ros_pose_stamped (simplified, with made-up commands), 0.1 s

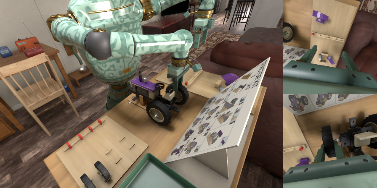R 500 51 105, 0 0 -100, 18 -98 0, 28. L 435 301 226, -1 0 -100, -17 99 0, 81. Base. Camera 829 -388 498, -64 45 -61, 63 77 -9
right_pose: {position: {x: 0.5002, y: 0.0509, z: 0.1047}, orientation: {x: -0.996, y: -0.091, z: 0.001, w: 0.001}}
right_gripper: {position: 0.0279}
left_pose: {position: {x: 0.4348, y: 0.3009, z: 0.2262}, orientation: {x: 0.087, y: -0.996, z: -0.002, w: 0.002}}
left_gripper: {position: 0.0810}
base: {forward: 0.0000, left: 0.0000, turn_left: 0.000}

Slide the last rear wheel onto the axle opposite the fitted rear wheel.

right_pose: {position: {x: 0.5014, y: 0.0463, z: 0.1051}, orientation: {x: -0.996, y: -0.091, z: 0.000, w: 0.000}}
right_gripper: {position: 0.0000}
left_pose: {position: {x: 0.4348, y: 0.3007, z: 0.2264}, orientation: {x: 0.087, y: -0.996, z: -0.002, w: 0.002}}
base: {forward: 0.0001, left: 0.0001, turn_left: 0.000}
